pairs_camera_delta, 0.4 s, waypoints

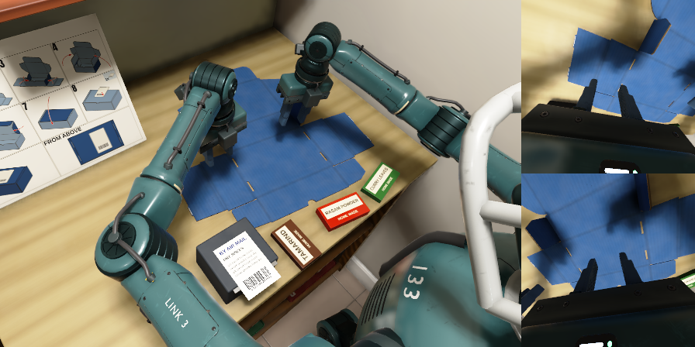R 75 -131 908, -22 60 77, 89 -19 41, 40. L -89 -40 818, -6 53 84, 78 -50 37, 39. Base. Camera 758, 13 -58 -80

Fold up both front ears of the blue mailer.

R: position x=+0 y=+0 z=+0 | L: position x=+0 y=+0 z=+0 | base forward=-7 left=+37 turn_left=-0.1
